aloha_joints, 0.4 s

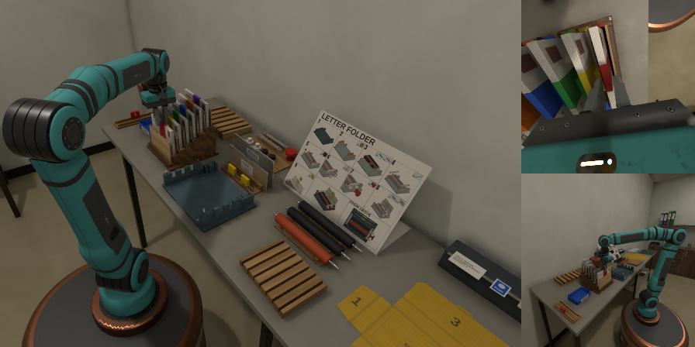R joints -38 -16 115 0 81 -47, 400 263 159, 0 -1 -100, -100 8 0, 20. Camera -162 -809 802, 58 56 -59, 72 -69 6
[-0.662, -0.278, 2.006, -0.004, 1.418, -0.828, 0.18]

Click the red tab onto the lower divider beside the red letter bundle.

[-0.668, -0.276, 1.972, -0.004, 1.450, -0.822, 0.23]
